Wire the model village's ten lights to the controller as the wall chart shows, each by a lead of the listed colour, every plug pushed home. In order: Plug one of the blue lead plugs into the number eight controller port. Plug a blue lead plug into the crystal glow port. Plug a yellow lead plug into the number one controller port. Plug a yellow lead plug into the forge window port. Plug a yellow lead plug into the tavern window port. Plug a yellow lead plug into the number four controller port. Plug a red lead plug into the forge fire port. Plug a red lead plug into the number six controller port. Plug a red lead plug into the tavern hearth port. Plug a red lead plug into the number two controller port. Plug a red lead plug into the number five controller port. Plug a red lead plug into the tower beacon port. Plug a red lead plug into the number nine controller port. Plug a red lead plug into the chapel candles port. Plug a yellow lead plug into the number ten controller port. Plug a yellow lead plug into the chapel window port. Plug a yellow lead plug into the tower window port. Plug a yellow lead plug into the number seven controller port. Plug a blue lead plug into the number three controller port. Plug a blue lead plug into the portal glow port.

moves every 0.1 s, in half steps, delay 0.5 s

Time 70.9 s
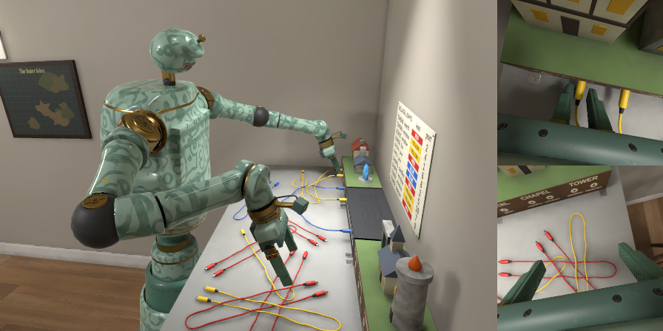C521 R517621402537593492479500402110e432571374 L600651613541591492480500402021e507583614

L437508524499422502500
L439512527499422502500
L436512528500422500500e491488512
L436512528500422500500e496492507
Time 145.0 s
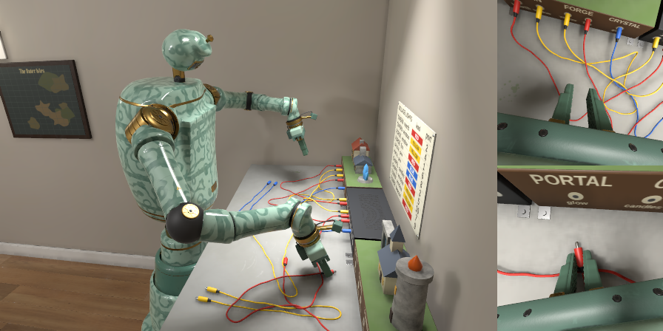C521 R549660443542591505510500401011e460596412 L558621591533594493480500402021e496572653

R550436514500502500500
R526414528500506500500
R508430560500516500500
R505464597500524500500
R504490615500528500500
R505500618500528500500
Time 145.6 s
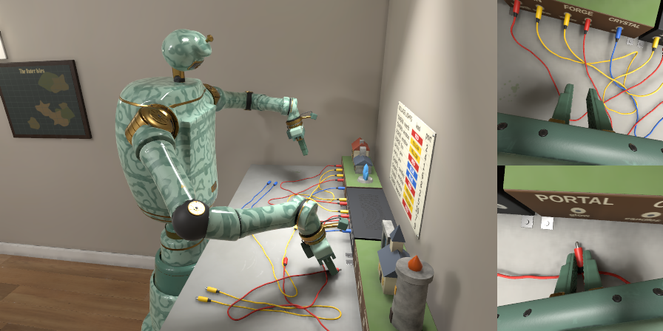C521 R554658443542591504510500401011e465595414 L558621591533594493480500402021e496572653

R513516595500524500500
R525530567500518500500
R530538533500510500500
R529536506
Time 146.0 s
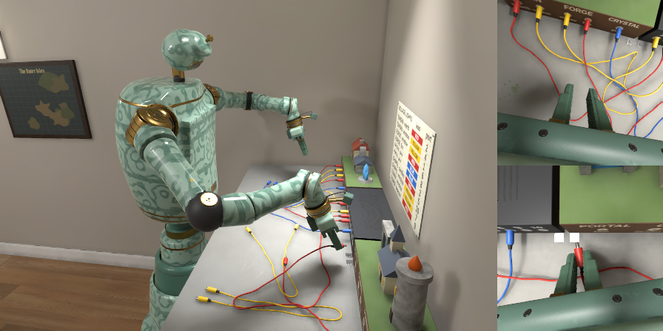C521 R558644455542591500499500400011e473592418 L558621591534594493480500402021e496572653

R516522496501500498500
R505508497
hold
hold
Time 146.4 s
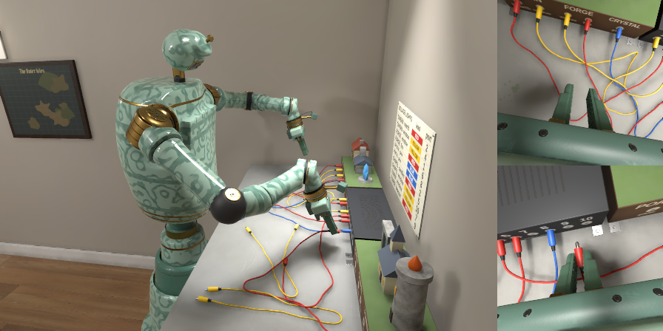C521 R561647476541591492481500402011e483597433 L558621591533594493480500402021e496572653

hold
hold
R503496497
R509494496
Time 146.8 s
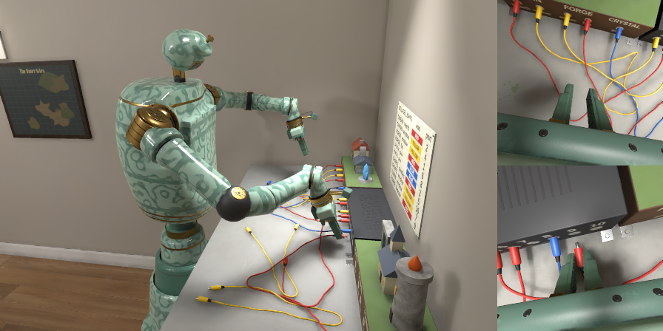C521 R565653477541591491480500402011e485598437 L558621591533594493480500402021e496572653

R509496498
R506498500
R506498500
R507498498
R509500496
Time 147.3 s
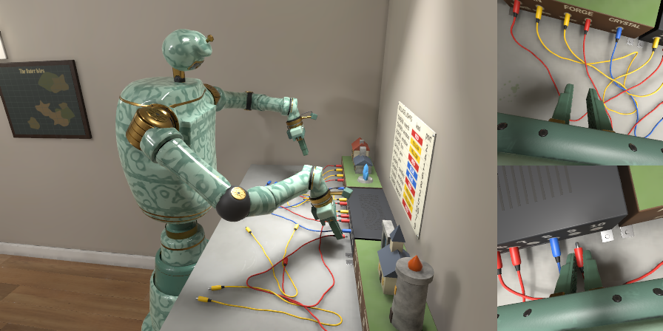C521 R566653477542591491480500402011e485598437 L558621591533594493480500402021e496572653

R509500496
R511498497
R516498496
R518498495
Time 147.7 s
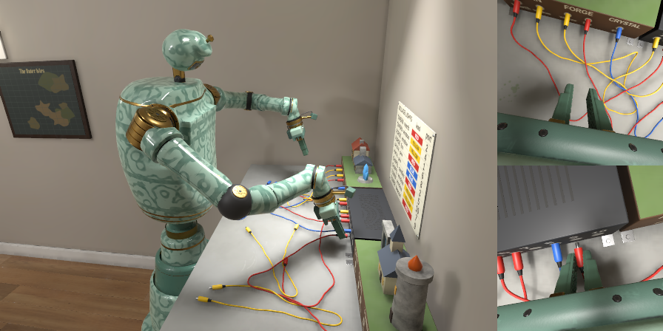C521 R568652476541591491480500402011e486597438 L558621591533594493480500402021e496572653

R521498493
R521498493
hold
R505498497
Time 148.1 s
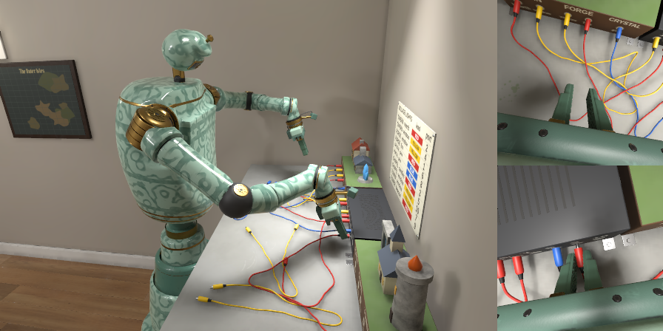C521 R569652476541591492480500402011e487597439 L558621591534594493480500402021e496572653

R496498499
R494498498
hold
hold
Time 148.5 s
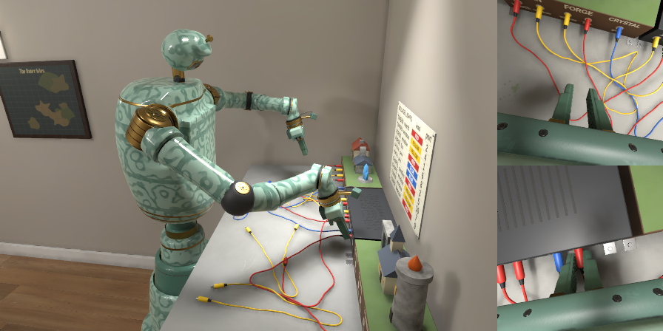C521 R571652476540591492480500402011e488596441 L558621591534594493480500402021e496572653

hold
hold
R496498499500500500510
hold
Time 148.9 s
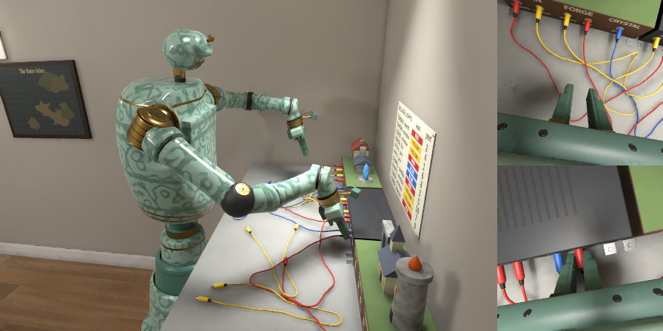C521 R571652476542591492480500402011e488597440 L558621591533594493480500402021e496572653

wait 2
R496498499
hold
R492484500
R481456501499496502500e499482475
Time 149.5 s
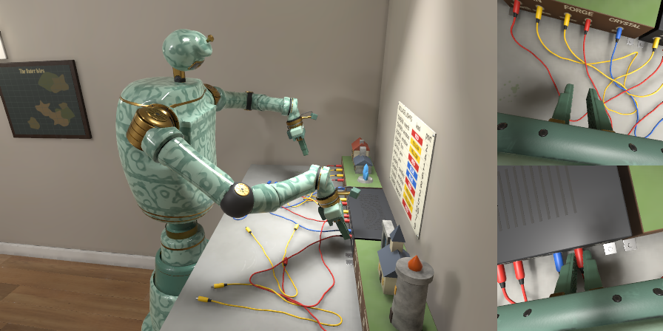C521 R571652476542590492481500402011e487597440 L558621591533594493480500402021e496572653

R460448493501478504500
R434468478501452511500
R418492465500432516500
R415504462498426516500
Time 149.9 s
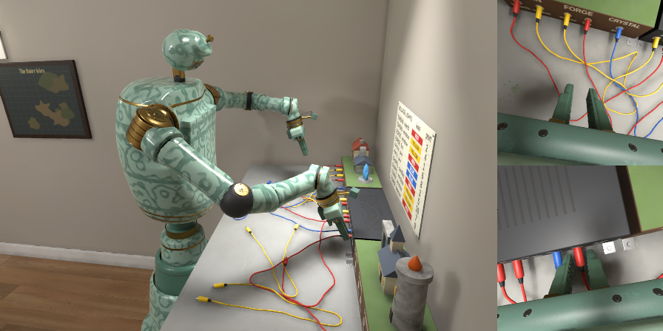C521 R570652475542590492480500402021e487597440 L558621591533594493480500402021e496572653

R417510463496426515500
R417514463493424517500
R417514463491424516500
R417514463490426514500
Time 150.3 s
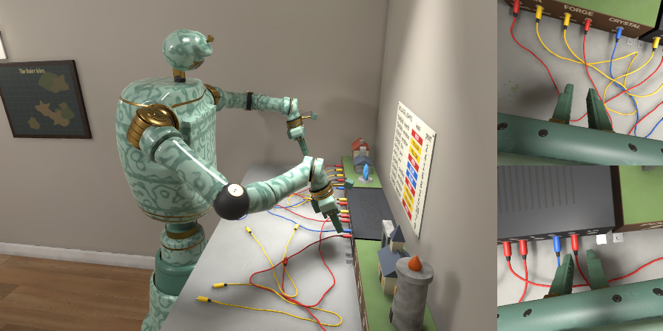C521 R562644474540592499498500400021e483594429 L558621591533594493480500402021e496572653

R417512463491426512500
R421512464489428511500
R430512468489436509500
R446510477490452506500
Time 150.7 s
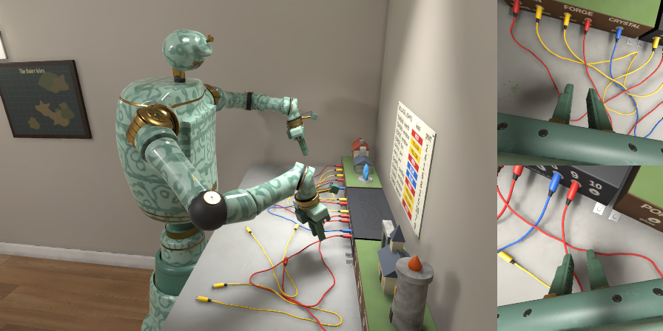C521 R544646465525596514551499414021e471591416 L558621591533594493480500402021e496572653

R465506484493470504500
R485502494498486501500
hold
hold
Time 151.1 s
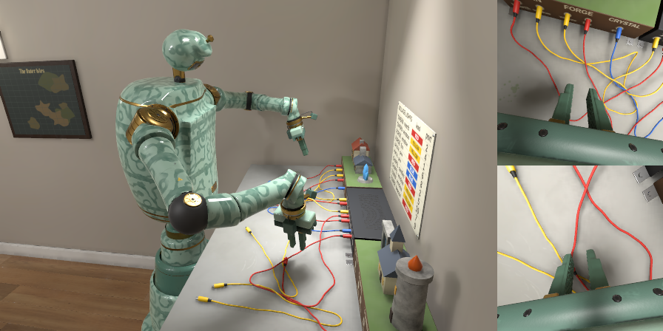C521 R527648457509598515588499452021e462588408 L558621591533594493480500402021e496572653

R494512476499498502496
R487524455500496500495
R488532461500496500500
R493532479
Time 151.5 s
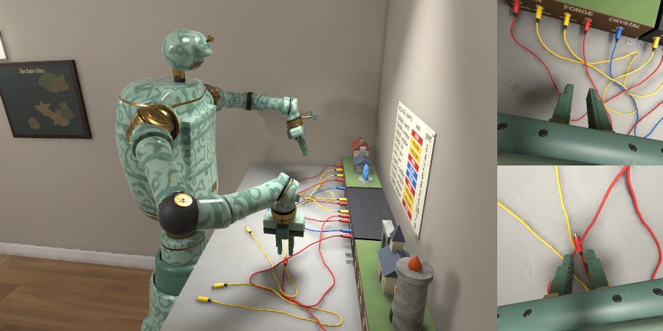C521 R519650454503599512597500475021e458587406 L558621591533594493480500402021e496572653

R499530496
R501522504
R502512515
R504504524
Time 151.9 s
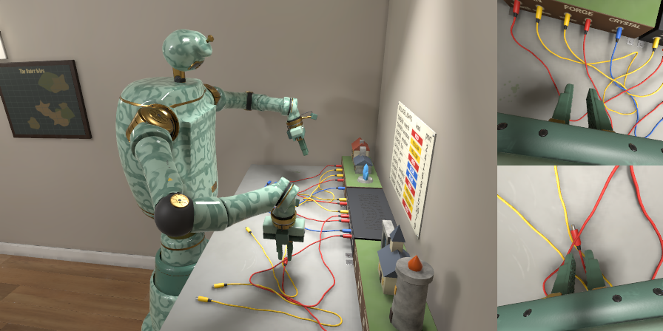C521 R518653449503599512597500477016e456587405 L558621591533594493480500402021e496572653

R507500529
R507498529
R505498526
R505500526
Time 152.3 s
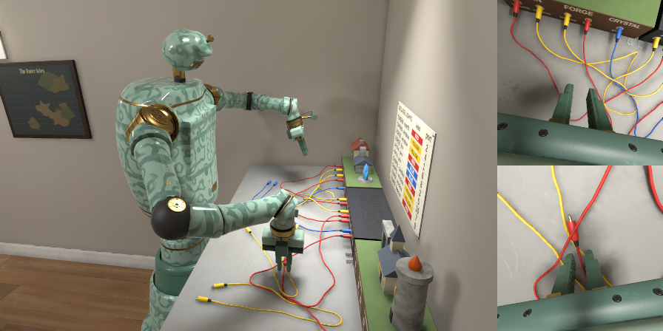C521 R518659447502599512598500478016e454589405 L558621591533594493480500402021e496572653

R504504516
R500506506
R498504499
hold
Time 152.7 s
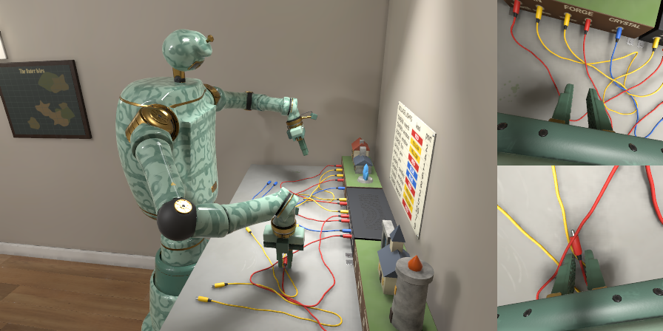C521 R519659453503599512598500478016e457591407 L558621591533594493480500402021e496572653

R498504499500500500484
hold
hold
hold
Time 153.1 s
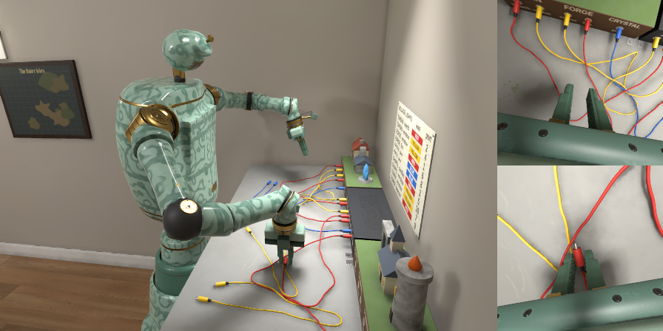C521 R520660456503599512598500478016e459592409 L558621591533594493480500402021e496572653

hold
hold
hold
hold
R494502476
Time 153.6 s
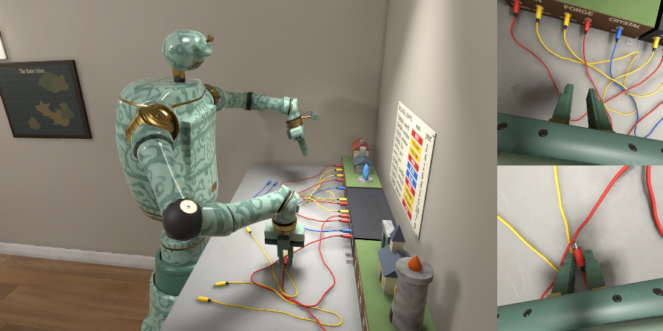C521 R520660456503599512598500478016e459592409 L558621591533594493480500402021e496572653

R490498454
R489482449
R493460459500504500500
R509438467500522500500
R526432472500544500500
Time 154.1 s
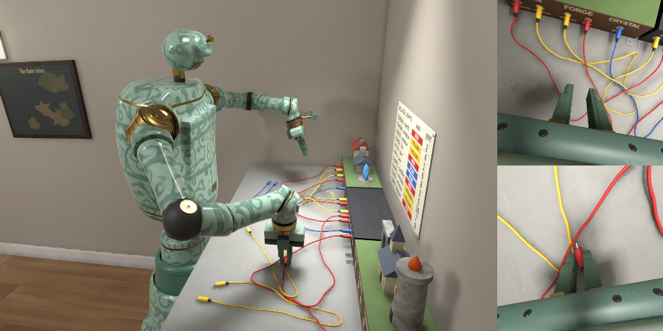C521 R519660456503599512598500478011e459592409 L558621591533594493480500402021e496572653

R542450468500562500500
R547478463500572500500
R550492462500576500500
R550494460500578500500
